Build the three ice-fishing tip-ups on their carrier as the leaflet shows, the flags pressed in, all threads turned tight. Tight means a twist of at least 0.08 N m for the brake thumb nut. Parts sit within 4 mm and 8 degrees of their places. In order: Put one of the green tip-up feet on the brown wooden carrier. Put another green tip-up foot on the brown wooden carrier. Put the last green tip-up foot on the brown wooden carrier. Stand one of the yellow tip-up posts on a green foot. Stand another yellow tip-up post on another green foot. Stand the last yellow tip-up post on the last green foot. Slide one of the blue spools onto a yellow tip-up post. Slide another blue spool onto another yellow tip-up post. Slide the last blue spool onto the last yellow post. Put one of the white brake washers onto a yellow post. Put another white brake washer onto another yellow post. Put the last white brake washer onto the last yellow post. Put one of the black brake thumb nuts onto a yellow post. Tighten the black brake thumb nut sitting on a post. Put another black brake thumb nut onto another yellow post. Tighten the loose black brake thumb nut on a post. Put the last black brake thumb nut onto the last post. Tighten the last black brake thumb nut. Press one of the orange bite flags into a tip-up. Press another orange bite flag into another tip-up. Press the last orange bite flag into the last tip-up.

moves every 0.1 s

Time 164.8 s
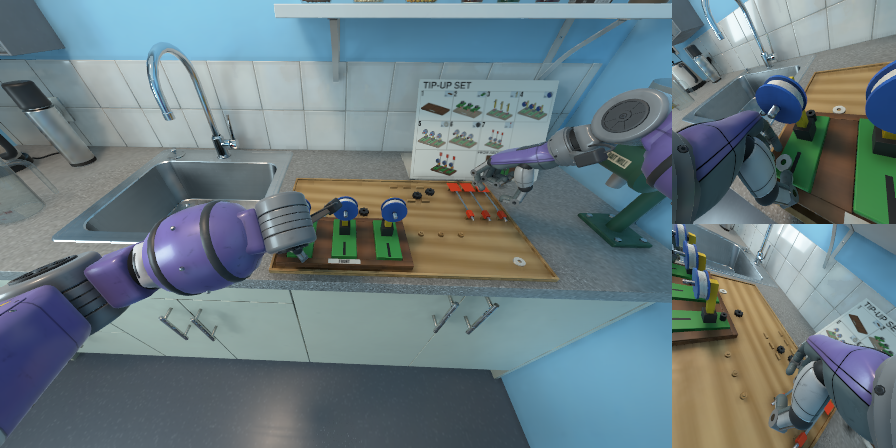C544 R591574352500600500446500584020t517523606i517572608m506544574r490540566e621532261 L480596333515598513567500426019t517477607i517429608m506457574r490460566e420564286 E502544

L500501500t500495499i500505500
hold
Li500505500
L500500500i501505500
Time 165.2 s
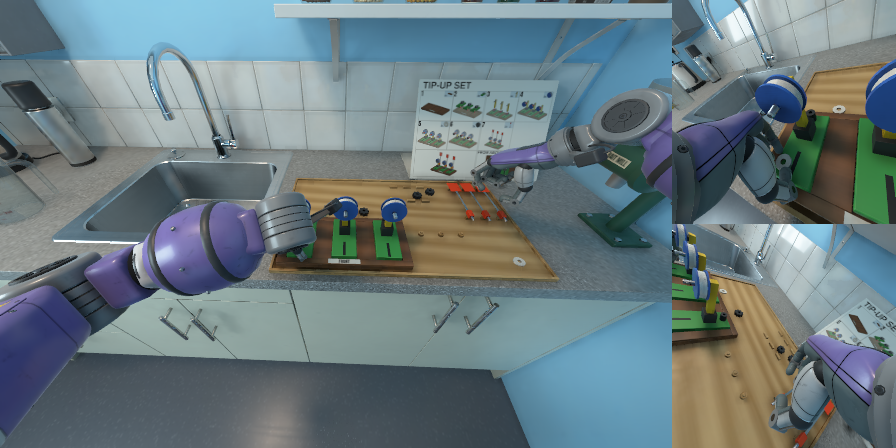C544 R591574352500600500446500584020t517523606i517572608m506544574r490540566e621532261 L480597333515598513567500426013t517473606i517433608m506457574r490460566e420565286 E502544

Lt501499500i501505500
Lt501498500i501505500
Lt500501500i500501500
L501501500t500499499i500502498m500500499r500500499
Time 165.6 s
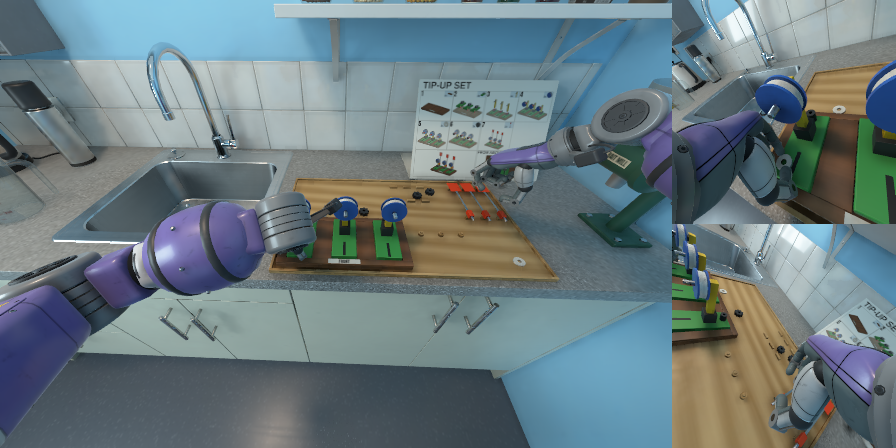C544 R591574352500600500446500584020t517523606i517572608m506544574r490540566e621532261 L480596333515598513567500426010t518472606i518438608m506457574r490460566e420565286 E502544

Lt500497499i500503498m500500497r500500497
L500501500
Lt500497499i501504499m500500497r500500497
Lm500500497r500500497
